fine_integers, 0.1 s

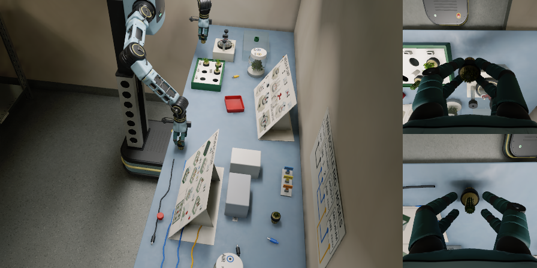R 332 -581 70, 0 0 -100, -1 100 0, 42, tips 18 -29 131, 19 29 131, -19 29 130, -19 -29 131. L 323 240 166, 0 0 -100, 0 100 0, 17, tips 19 16 130, 19 -17 131, -19 -19 131, -19 18 130. Base. Camera 599 -1849 1425, -9 69 -71, 99 15 2
33205,-58054,7028,-80,31395,43,4214,1815,-2889,13056,1857,2945,13069,-1857,2948,13046,-1857,-2918,13085,32295,24002,16641,39,-31412,5,1661,1861,1576,13049,1857,-1705,13064,-1857,-1934,13053,-1857,1826,13045,0,0,0

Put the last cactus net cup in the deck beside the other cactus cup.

33287,-58032,4512,-89,31397,54,4277,1809,-2910,13056,1857,2991,13071,-1857,2995,13048,-1857,-2962,13087,32297,23997,16644,40,-31410,29,152,1792,666,12745,1957,-203,12465,-1757,-331,12454,-1757,341,12458,20,-21,0
